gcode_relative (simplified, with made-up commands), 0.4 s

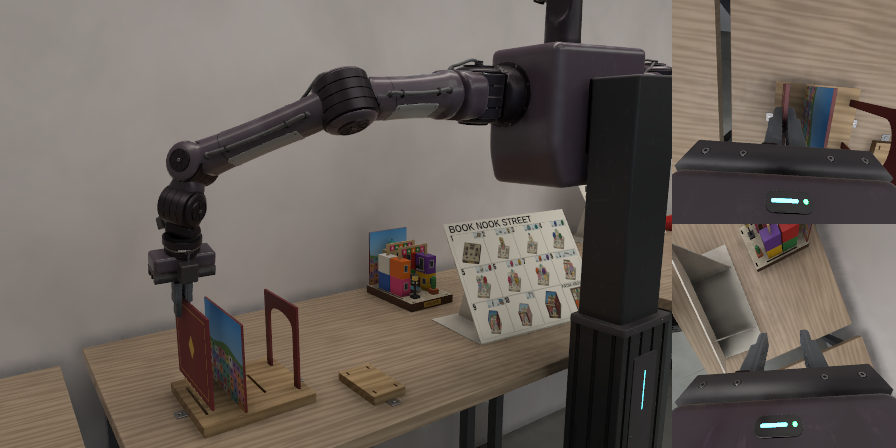R 431 -296 363, 11 29 -95, 94 -35 0, 42. L 303 750 185, 25 0 -97, -1 -100 0, 5. Base. Camera -694 1031 532, 83 -52 -19, -54 -84 -2

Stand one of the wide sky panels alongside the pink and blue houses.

T1 G91 G1 X-0.4 Y-0.2 Z0.1
T2 G91 G1 X0.1 Y-0.2 Z55.8 A0.0 B0.0 C0.0 S0.4
